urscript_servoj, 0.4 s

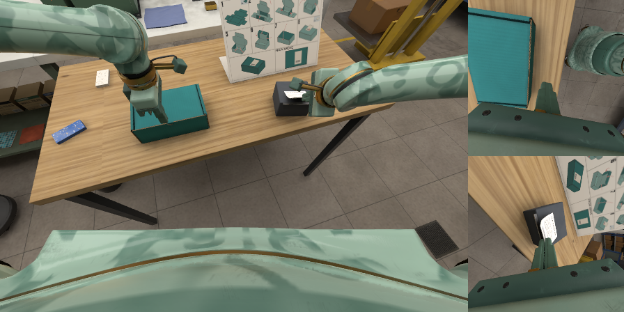R joints 107 49 -123 120 54 -68 21, 534 -223 986, 67 2 -74, 74 2 67, 0. L joints 112 42 -116 111 121 -85 10, 441 193 1001, 0 0 -100, -98 -18 0, 0. Torso joints 360. Base. Head 0 62. Camera 123 0 1377, 47 0 -88, 0 -100 0
servoj([1.8634, 0.8581, -2.1489, 2.0938, 0.9469, -1.1784, 0.3716]) # right
rq_move(255) # right
servoj([1.9529, 0.7368, -2.0240, 1.9417, 2.1058, -1.4849, 0.1794]) # left
rq_move(255) # left
set_torso([0.360])
set_base([0.000, 0.000, 0.0000])
set_head([-0.0020, 1.0813])

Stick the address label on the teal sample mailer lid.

servoj([1.9983, 0.9003, -2.1160, 2.2107, 1.1259, -1.2804, 0.3542]) # right
rq_move(254) # right
set_base([0.000, 0.000, -0.0004])
set_head([-0.0043, 1.0797])
